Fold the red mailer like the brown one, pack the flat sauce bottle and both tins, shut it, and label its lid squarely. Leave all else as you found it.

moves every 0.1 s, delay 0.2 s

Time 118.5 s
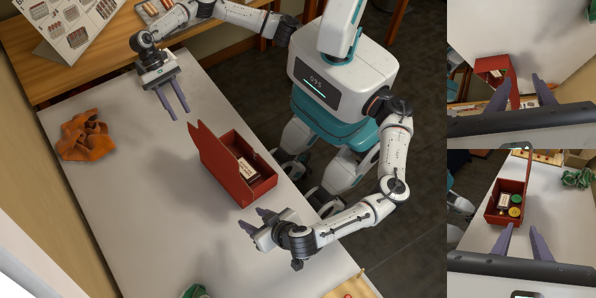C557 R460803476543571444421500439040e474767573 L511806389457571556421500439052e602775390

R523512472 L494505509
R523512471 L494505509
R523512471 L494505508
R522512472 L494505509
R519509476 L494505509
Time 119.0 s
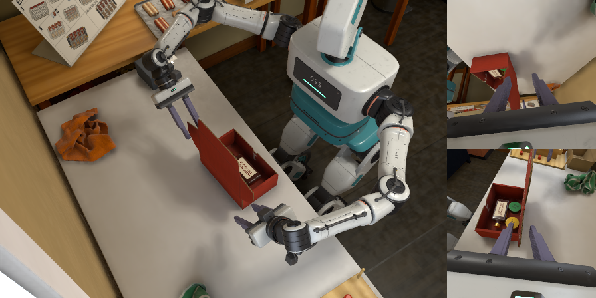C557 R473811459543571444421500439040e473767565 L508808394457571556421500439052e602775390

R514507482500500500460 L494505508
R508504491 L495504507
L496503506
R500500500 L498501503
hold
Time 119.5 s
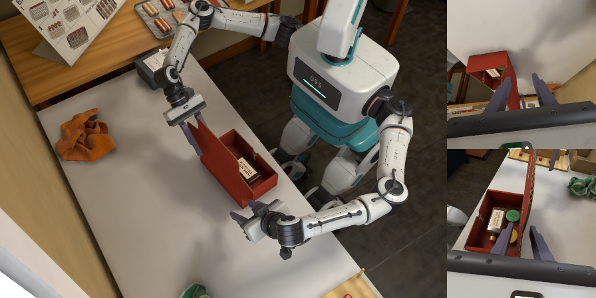C557 R479814451543571445421500439014e472767560 L505811398457571556421500439052e602776390

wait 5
R499501500
hold
R499501500499500500500
hold
hold
L504501504
L509501508
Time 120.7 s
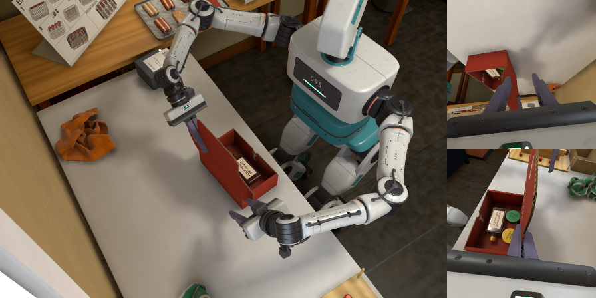C557 R479814451543571445421500439002e472767560 L505811398457571556421500439052e602776390

L512500512
L513500516
L511500520e517498497
L507500522
L502500524
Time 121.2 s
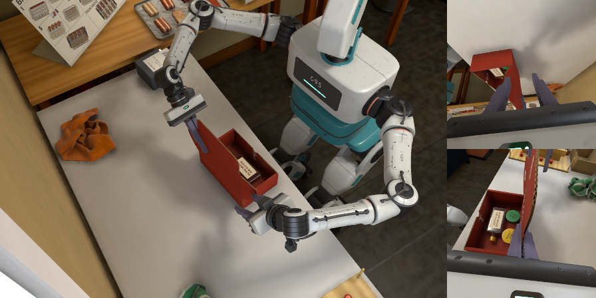C557 R479814451544571445422500438002e472768560 L511811405456571556421500438052e611777387

L498500523
L493500522
L489500520
L485500517
L482500514e484496503
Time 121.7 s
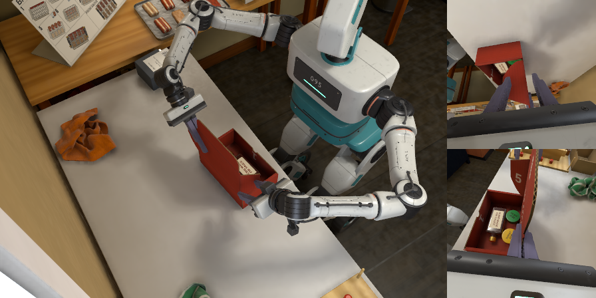C557 R479814451543571445421500438002e472767560 L509811417457571556421500439052e612776387

L480500509e482495504
L480501506500500500500
L486502507
L493504510500501500500
L497505510
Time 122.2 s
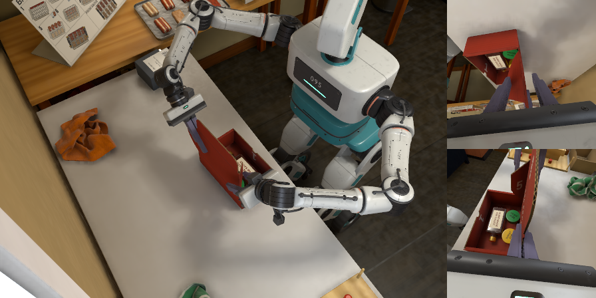C557 R479814451543571445421500439002e472767560 L500811422457571556421500439052e603775389

L497504508500501500500
L498502504
hold
L500501500500500500460
L500500500500500500460
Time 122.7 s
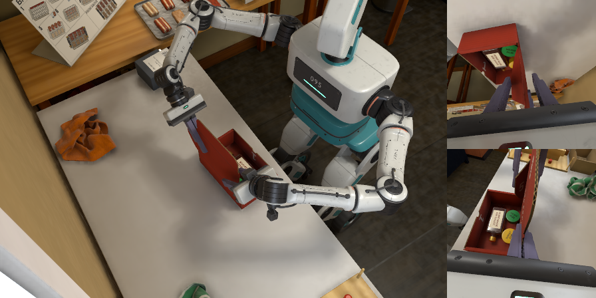C557 R479814451543571444421500439002e472767560 L499813426458571557420500441052e601776390

L500500500500500500460
hold
L499500500
L499500499500500500467
L500500500500500500500
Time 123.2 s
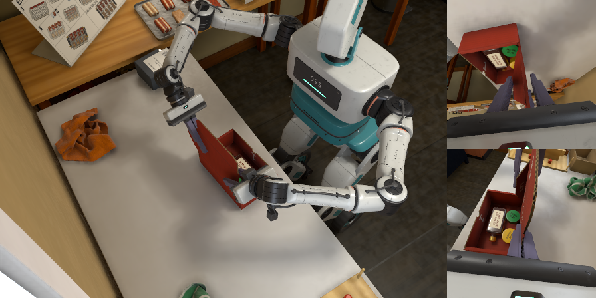C557 R479814451543571444421499439002e472767560 L499813426458571557419500441013e601776390

hold
L501500500
hold
hold
R499501500500501499528
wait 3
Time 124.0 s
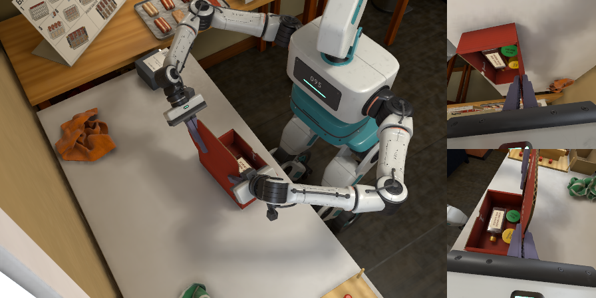C557 R479814451543571444421500439006e472767560 L499813426458571557420500441007e601776390

hold
hold
R496498505
R488495515e501497511
R479491526e502497518
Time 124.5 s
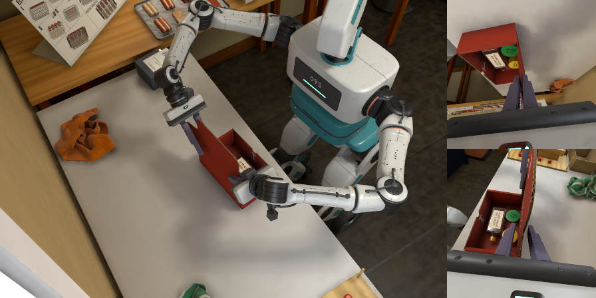C557 R478814452543571444421500439030e472768561 L499813426458571557420500441007e602776390

R472489535e502500522
R468489540
R467488541500499500500
R469488530498496502500
R473488510496492506500
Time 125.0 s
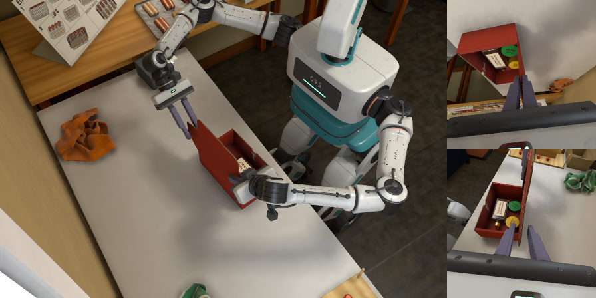C557 R463808471543571444421500439030e474768572 L499813426458571557420500441007e602776390

R476490494494488510500
R479491486492487511500
R481492484492487510500
R484491484492487511500
R488492485492487511540
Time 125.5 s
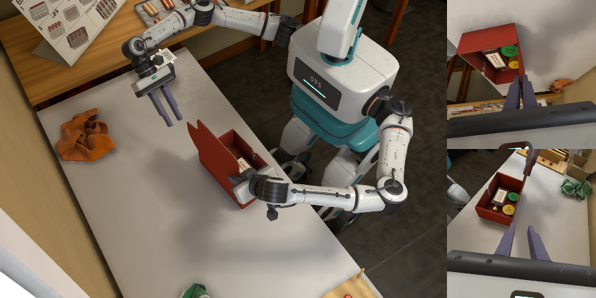C557 R451803471544570444434482427030e472768560 L499813426458571557420500441007e602776390

R493493487492487511540
R499493487492487511540
R503493488492487510540
R506494488492487510540
R508495489492487511540
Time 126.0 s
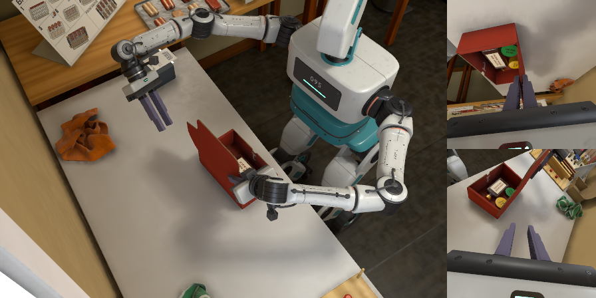C557 R447798463544571445464458417049e473767548 L499813426458571557419500441007e601776390

R509494490492487511500
R510494490492487510500e502495499
R511495491492487510540
R512495493492487510538
R513495495492487510500
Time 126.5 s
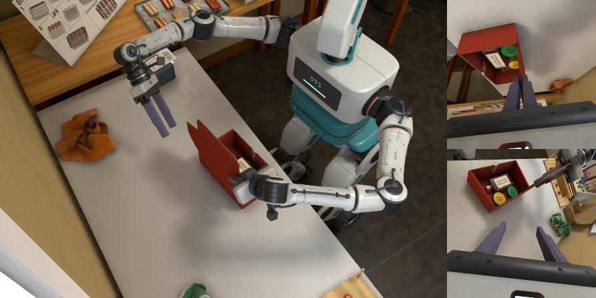C557 R451796457543572445492442419096e474765546 L499813426458571557419500441007e601776390

R514496496492487510500
R515497498492487510500
R516497500492487510500
R516496500491487510500
R516497500492486510500
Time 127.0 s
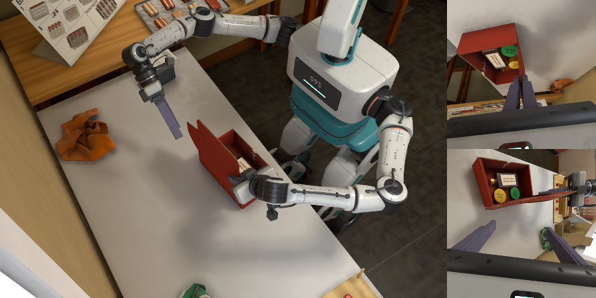C557 R460793455543572445527432432123e473766551 L499813426458571557419500441007e601776390

R516498502494489508500
R514499506
R511499508499498501500
R510500508498497502500
R511500508497495504500
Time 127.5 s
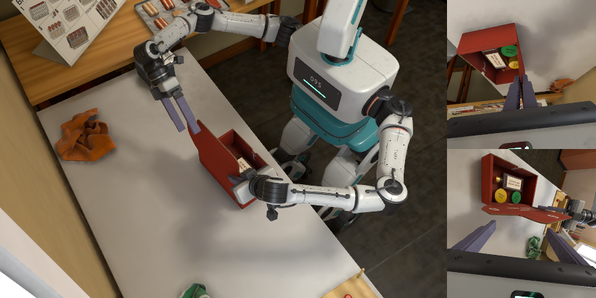C557 R468792457543572445545430444123e473766557 L499813426458571557419500441007e601776390

R511500508497493506500e501498512
R512501508497490508497e501497508
R512502508497489509500e501498507
R511504507499488510495
R510506506501488511500 L498500498
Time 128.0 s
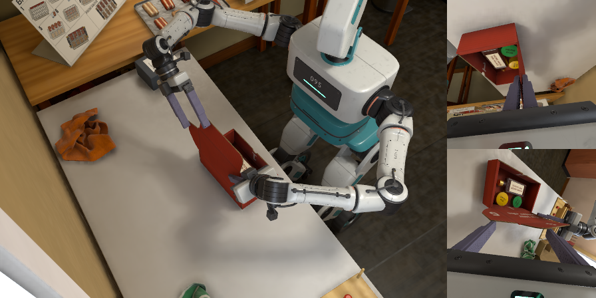C557 R473792461540574446560434455123e473766563 L500813426459571557418498443007e602776390

R508507504503488512500
R507508502505488513497
R505510501507490513491
R503512502510493513500
R504511503511498510491
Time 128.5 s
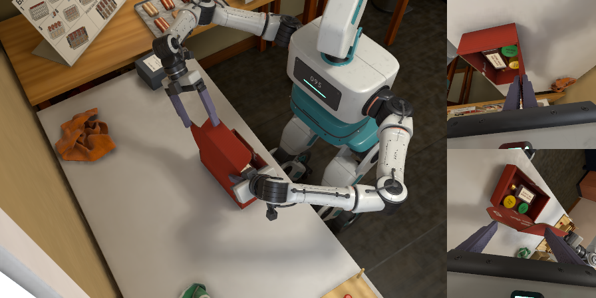C557 R477795462534583456579450465109e474762559 L500813426459571557418499442007e601776390

R507509505510504504500
R509507506508510500489
R511505506506513497500
R511503504504514494487
R510503502503515492500e501498508
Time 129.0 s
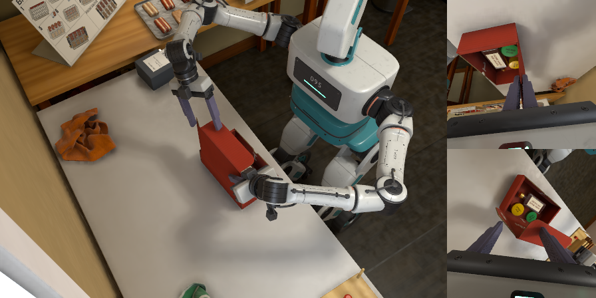C557 R479798464523592468581463454089e475758557 L500813426459571558418499443007e601776390

R508502498501514490485e500500508
R507503494499513489500
R504505492499511491484
R504507489500508494500
R500509491503506498495
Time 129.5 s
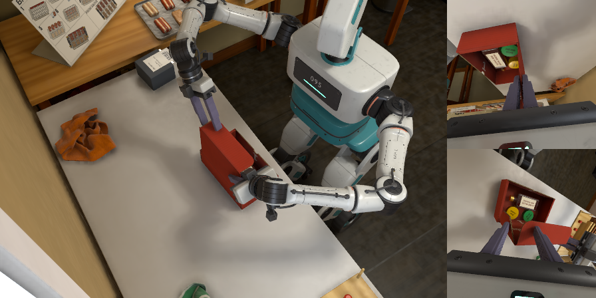C557 R484798463529587462560452436051e475759561 L499813426459571558418500442007e601776390

R501510492506503502500
R501508495507501504500
R501507496
R501507496
hold
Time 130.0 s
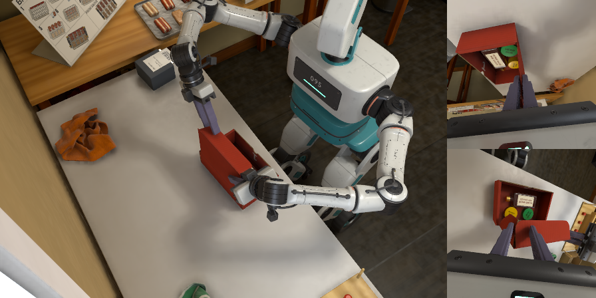C557 R484800461526590465555457429040e476757557 L499813425458571557419500441007e601776390

hold
R501507496
R499507495 L497500500 B498500500
R497507493 L495500499 B496500500
R496507492 L494500498 B493500500
R494507491 L492500496 B491500500
R493507489 L490500495 B490500500
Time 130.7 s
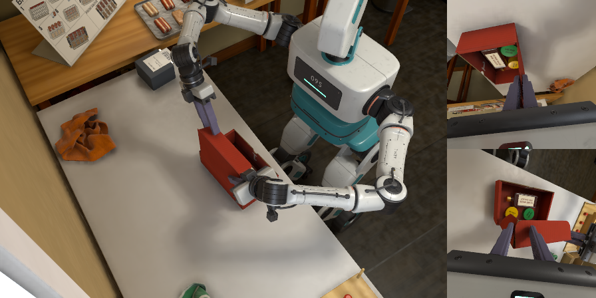C557 R483800461526590465555456429040e477757556 L499813425459571557419501441007e601776391

R492507488 L489500494 B488500500
R491507487 L488500493 B487500500
R490507487 L488500493 B486500501
R490507486 L487500492e487496506 B485500501
R489507486 L486500492 B484500500
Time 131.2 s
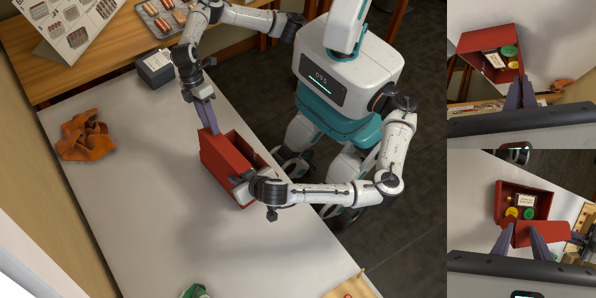C557 R483800461526590465555457429040e482758555 L499813425458571557419500441007e600777397

R490507486 L486500492 B484500500
R490507487 L486500492 B485500500
R490507487 L487500493 B486500500
R491507487 L488500493 B486500500
R492507488 L488500494 B487500500
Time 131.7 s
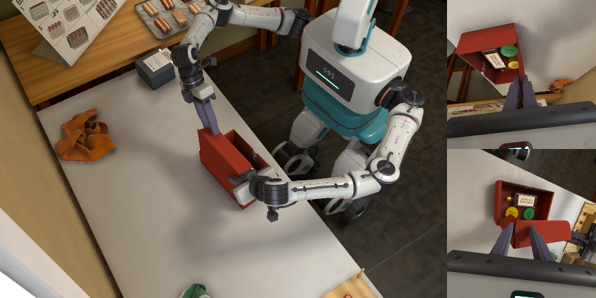C557 R483800461526590465555457429040e490759552 L499813425458571557419500441007e599776407

R493507489 L490500495 B489500500
R494507490 L491500496 B491500501
R496507492 L492500497 B493500501
R498507493 L494500498 B495500500
R499507494 B497500500
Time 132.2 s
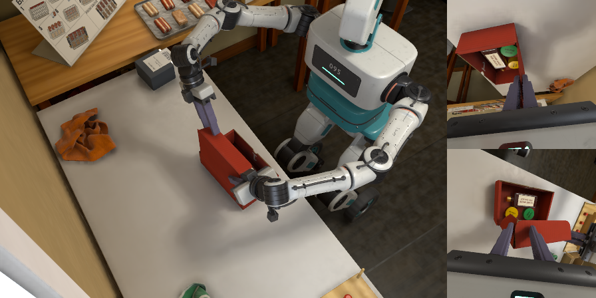C557 R483800461526590465556457429040e496759550 L500813425458571557420500441007e596776415

L497500501
hold
hold
hold
R505508499501499501500 L499500502498500502500
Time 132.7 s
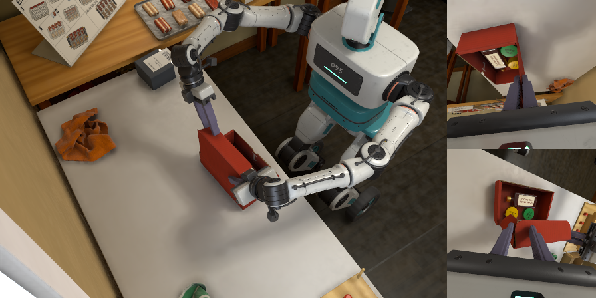C557 R483800461526590465556457429040e497760549 L500813425458571557420500440007e595776417

R508509501500498501500 L501501504496500505500
R511510504499497502500 L503501505494500508500
R512511505499495503500 L504502506492500510500
R514513506500494503500 L506502507491500511500
R514513507499494503500 L506503507491500512500
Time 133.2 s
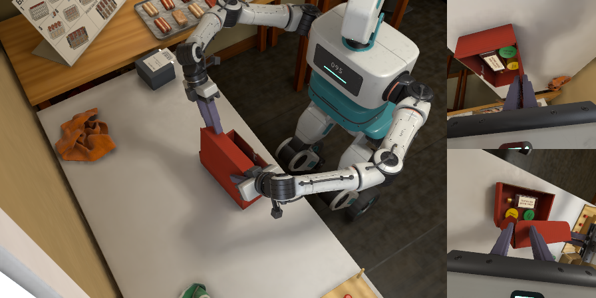C557 R487801463524590464560457432040e495760556 L501813426450571550421486441007e607777409

R513515506499495504500 L506504507491500513500
R513516506500495505500 L506505507491501513500e531502491
R512516506500494505500 L506505507491501513500e527501493
R510516506500495504500 L506506506491501513500e525505494
R509516506500496505500 L505506506491501513500e523507495
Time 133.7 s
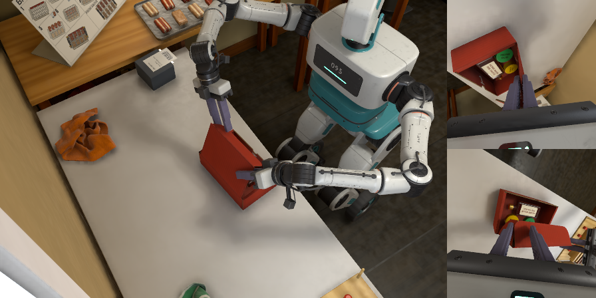C557 R494806468519591464570462440041e493762564 L505815429434565537427457446007e624778403

R508517505500496505500 L506507506491501513500e523508496
R508517505500496505500 L505508506491501512500
R507517505500496506500 L505508506491501512500
R507518504500496506500 L505508505491501512500
R506517504500496506500 L504509505492502512500
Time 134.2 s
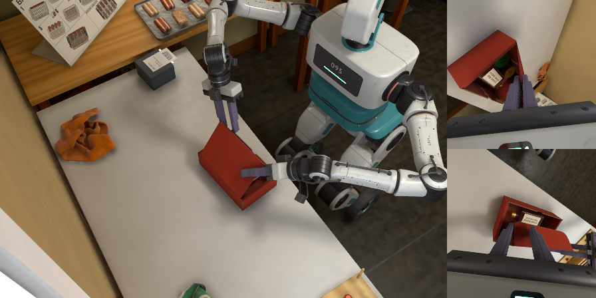C557 R498814472513593465578469446040e492763570 L509818432419553525442431457007e637781401

R505517503500497505500 L504508505492502511500
R504516502501497505500 L504508505493501510500
R503516502501498505500e500498500 L503508505493501510500
R502516501501498506500 L503508505493502510500
R502515501501498506500 L502508505493502510500
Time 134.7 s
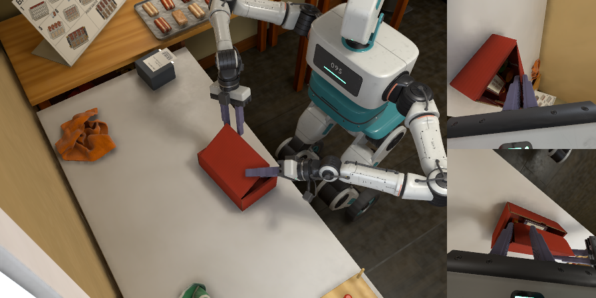C557 R501823474505594466585478451040e492763572 L511822434408537517460413472007e644789401

R501513501501499505500 L502507505494502509500
R500510500500499503500 L501505504496502507500
R499507499500499502500 L501504503498502505500
R499506499
R499506499500501501500
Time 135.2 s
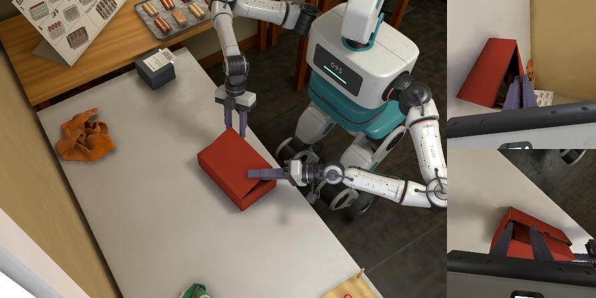C557 R502828475499595467587485454040e491764571 L512825434405527514471406481007e648802403

R499509499
R499513499 L500500503
R499515499
R499516499
hold
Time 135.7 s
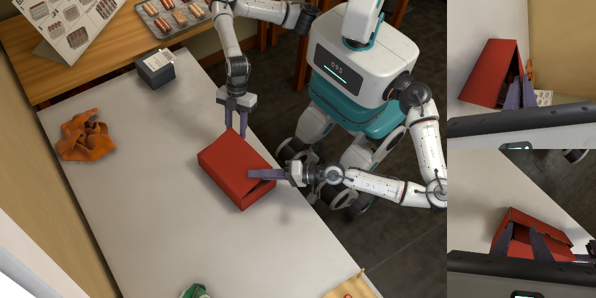C557 R502829475497594467587486453040e491764572 L512825434404526514472406482007e648803403

hold
L500500503502502500510
L500500503502502500507
L500501503
hold
hold
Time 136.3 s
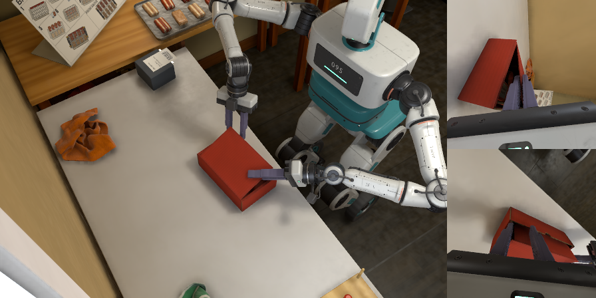C557 R502829475496594467587487453040e491764571 L512825434404526514472406482007e648803403

hold
hold
hold
hold
hold
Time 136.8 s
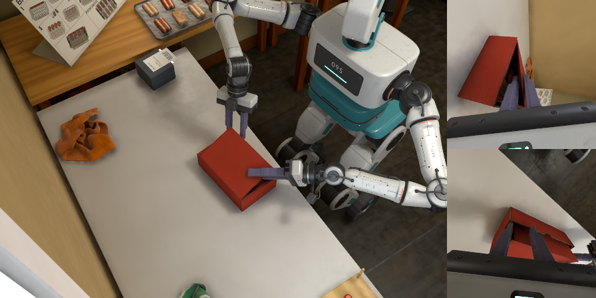C557 R502829475496594467587487453040e491764571 L513825436405525516472406481014e648803403

L499501498
L504501493
L510500487
L515500482
L518500479
L520500477
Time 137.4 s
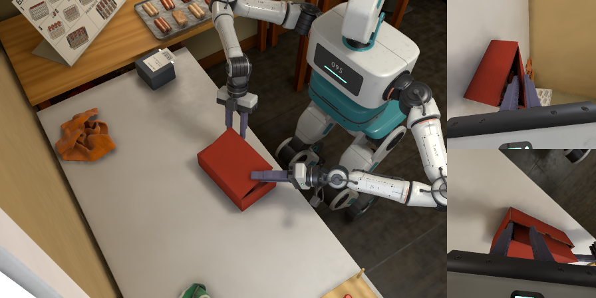C557 R502829475496594467587487453040e491764571 L518825430405526516472406481014e653799403

L519499479500500499500
L512491486502498496500
L504483493504497493500
L498482502504497491486e495470500
Re499505500 L490485518505496489500e485487497
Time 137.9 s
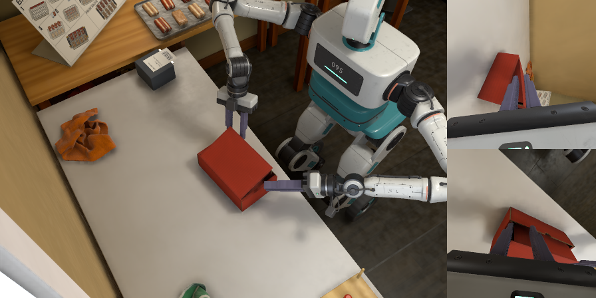C557 R502829475496594467587487453040e491764571 L525819422406531514467409476014e661783403

L482491534507495488500e470494494
L476495539507495488500
L475499540506495489500
L477500540506495490500
L482503534505496491500
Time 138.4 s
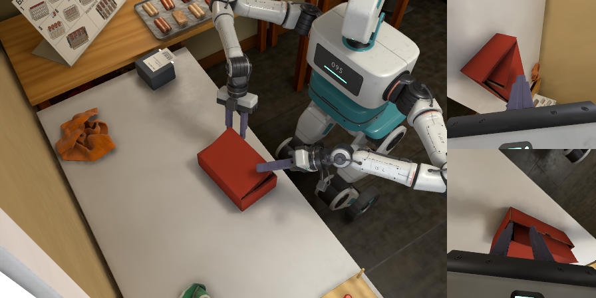C557 R502829475496594467587487453040e492764571 L516815439413547510452420464000e643777401

L490507519503498495500
R499513499 L498508506
R499508499 L500506501
R499501501
R499492507
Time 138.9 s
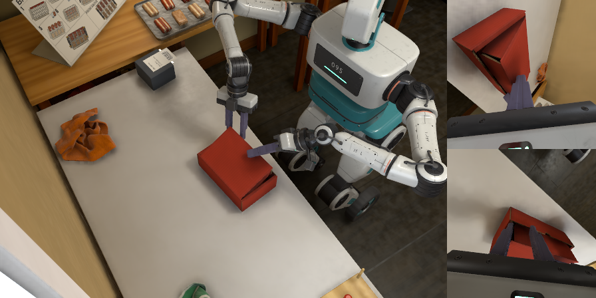C557 R502829475497594467587487453040e492763571 L512817449416554509448425459000e631775402

R499483515500500498489
R497476521 L500503500
R493474524 L500504500
R479472522 L501507501
R469473520499502500500 L502512502
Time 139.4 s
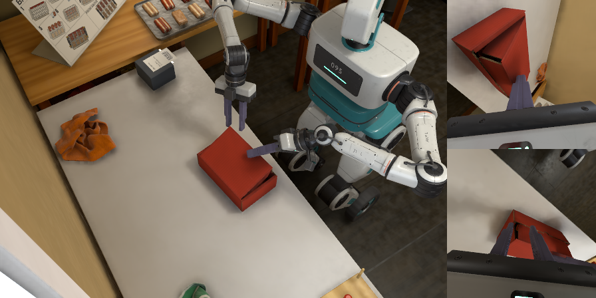C557 R500820484498594467587485453029e492762580 L512817449416554510448425459000e631775402

R467479516496507498500e504500524 L503517502
R471487514493511497500 L503519502
R478494511491514497500 L502520501
R483499508490515497500 L501519500
R486502506490515496500 L500516500
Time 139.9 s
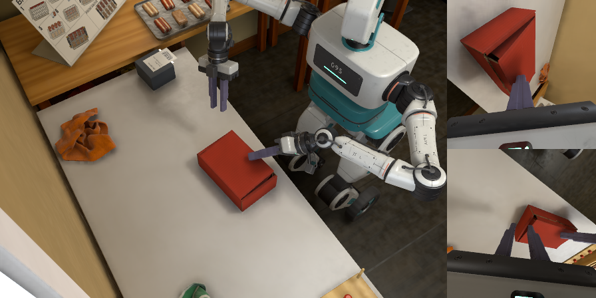C557 R484810493495590457577475441029e495764594 L513826450416554510448425459000e631781401

R487502506490516496500 L500509499
R488502506490516496500 L502494497
R488503506490515496500 L503484495e506485500
R489503507490515496500 L503477496e506480501
R489502507491514497500 L503480497
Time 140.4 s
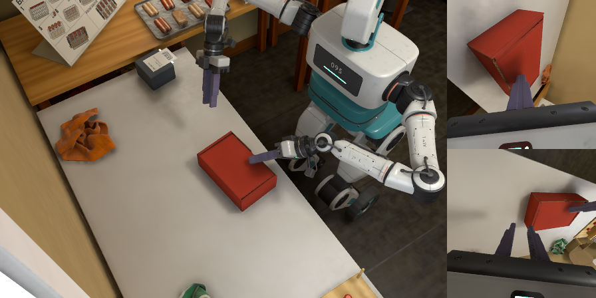C557 R478811496488582444557459429029e498771607 L514825449416554510447426459000e632780401

R491502505492512497500 L502489498
R493502503494509498500
hold
R499501501500501499500 L500500500
R500500500
